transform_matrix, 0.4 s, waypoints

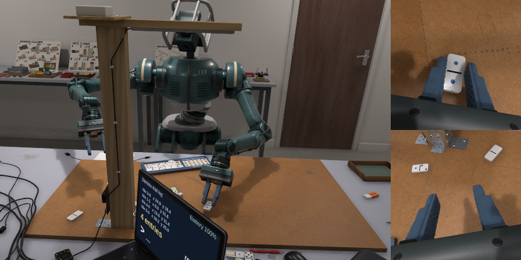R 545 -308 152, 69 33 -65, 43 -90 0, 44. L 671 105 39, 71 -25 -65, -33 -94 0, 24. Base. Camera 1583 71 646, -93 -2 -36, -3 100 3
right matrix: 0.583 0.431 0.689 0.545 0.276 -0.903 0.331 -0.308 0.764 -0.003 -0.645 0.152; gripper: 0.044
left matrix: 0.615 -0.334 0.714 0.671 -0.216 -0.942 -0.255 0.105 0.759 0.002 -0.652 0.039; gripper: 0.024
base: 0.000 0.000 0.000

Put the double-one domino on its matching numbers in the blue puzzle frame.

left matrix: 0.517 -0.614 0.597 0.556 -0.405 -0.789 -0.461 0.033 0.754 -0.003 -0.656 0.079; gripper: 0.021
